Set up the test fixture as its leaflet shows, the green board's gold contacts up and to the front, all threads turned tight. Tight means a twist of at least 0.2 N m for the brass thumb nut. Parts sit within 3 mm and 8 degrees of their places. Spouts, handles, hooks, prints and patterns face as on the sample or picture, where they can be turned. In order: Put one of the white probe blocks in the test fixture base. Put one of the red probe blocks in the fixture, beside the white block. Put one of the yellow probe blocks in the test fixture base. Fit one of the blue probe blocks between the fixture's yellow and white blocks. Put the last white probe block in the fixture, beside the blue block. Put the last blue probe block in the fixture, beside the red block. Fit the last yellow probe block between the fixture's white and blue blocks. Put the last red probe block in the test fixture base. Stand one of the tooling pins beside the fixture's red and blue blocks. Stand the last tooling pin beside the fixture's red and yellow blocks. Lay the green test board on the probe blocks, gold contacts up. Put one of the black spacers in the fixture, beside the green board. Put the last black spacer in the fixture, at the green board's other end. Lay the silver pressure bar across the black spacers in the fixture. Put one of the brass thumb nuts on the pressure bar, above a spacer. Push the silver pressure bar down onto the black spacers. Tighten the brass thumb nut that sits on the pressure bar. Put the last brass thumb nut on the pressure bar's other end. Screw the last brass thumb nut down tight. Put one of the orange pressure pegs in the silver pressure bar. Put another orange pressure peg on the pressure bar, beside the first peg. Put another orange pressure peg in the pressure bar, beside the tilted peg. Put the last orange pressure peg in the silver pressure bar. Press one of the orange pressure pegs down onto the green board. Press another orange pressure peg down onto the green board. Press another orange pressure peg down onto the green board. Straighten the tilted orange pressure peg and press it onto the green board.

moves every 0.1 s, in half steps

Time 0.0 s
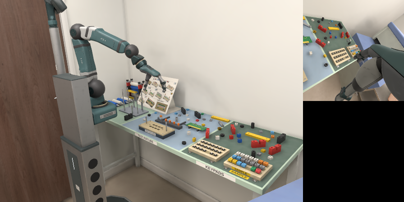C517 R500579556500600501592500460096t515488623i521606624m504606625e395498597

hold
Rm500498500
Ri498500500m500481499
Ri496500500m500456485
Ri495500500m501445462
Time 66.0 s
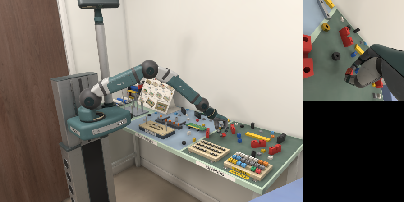C517 R598653559515597482592493538006t515532624i516562625m506545563e495550545

R504496493529538514500
R503498492528538512500
R500502493529540507500
R499502494531540501500
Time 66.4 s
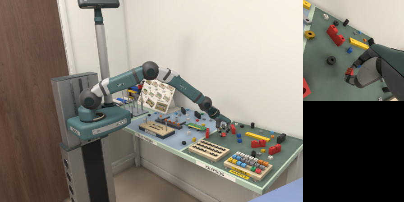C517 R598653558502600504600498506006t515532624i516562625m506545563e496551543

R499502494531540494500
R497504493532538492500
R494506494532538492500
R494506494533538493500
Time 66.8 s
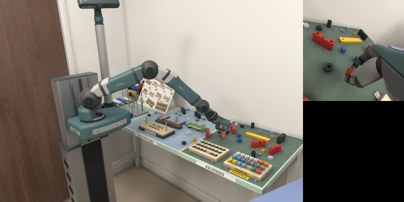C517 R598653558509597523598496480006t515532624i516562625m506545563e495549542

R497504493532536492500
R499504494529532493500
R498504496523524494500
R497504498515516496500
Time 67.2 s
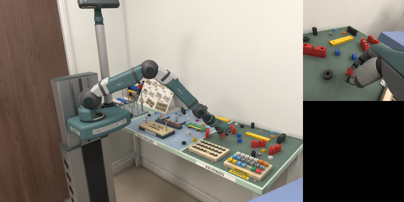C517 R598654558523588541589499454006t515532624i516562625m506545563e495549541

R499502497508508498500
hold
hold
hold
R497498501502502497500
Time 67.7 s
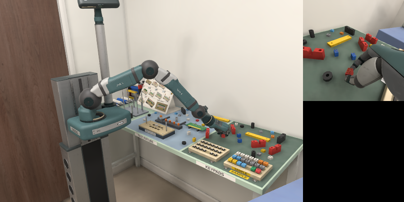C517 R598655557525586544587500451006t515532624i516562625m506545563e495549541

R496500499507508493500
R494502498515514488500
R492504497520516484500
R492506497523516484500
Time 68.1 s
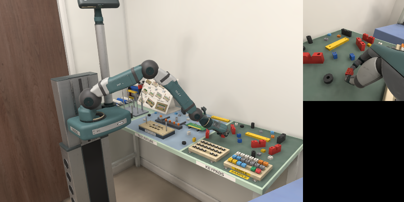C517 R597655557535579550583498444006t515532624i516562625m506545563e495549541

R492510497520514484500
R495518497514510490500
R497526498508506496500
R500524500
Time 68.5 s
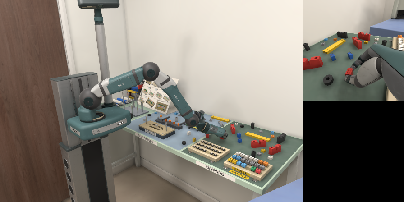C517 R596658557545571555578499437006t515532624i516562625m506545563e496552541

R500518500
R500510500
hold
hold
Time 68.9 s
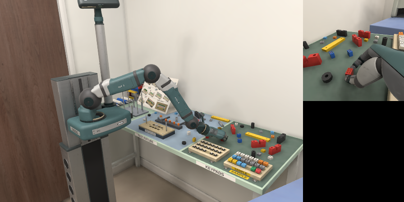C517 R596660557545571555578499437006t515532624i516562625m506545563e497555541

hold
Rt501506499i501494499
Rt499500500i500499500
Rt500498500i500502500
Rt500496500i500504500
Rt501491500i500509500m500500502
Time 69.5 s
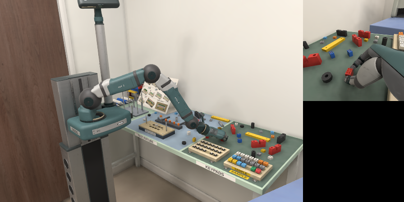C517 R596660557545571555578499437010t515529624i516564625m506545563e497555541

Rm500499505
Rt500494500m500500506
Rm500500506
Rm500500505
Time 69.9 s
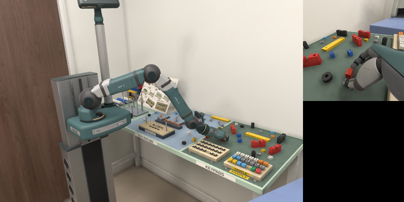C517 R596660557545571555578499437021t515522624i515572626m506544570e497555541

Rm500500502
Rm500500502
Rm500500502
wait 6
R502496501495496504500
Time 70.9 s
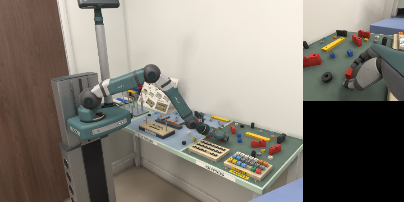C517 R596660557545571555578499437022t515521624i516572626m506544574e497555541

R503490502489492509500
R505484503480486516500
R507482504473480518500
R507482504468474519500
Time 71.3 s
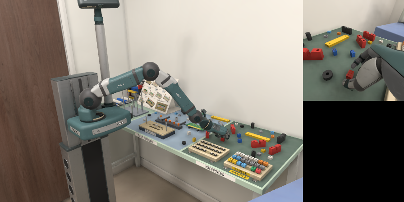C517 R597658557530583547585499448022t515521624i516572626m506544574e496552541

R507484504466470518500
R505486503466466516500
R504488505467464514500
R504490505468464512500
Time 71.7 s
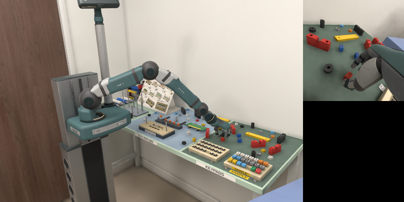C517 R597656558512594531595498468022t515521624i516572626m506544574e496550542

R504492505468462508500
R503494507468460505500
R501494506469460503500
R500496507471460500500
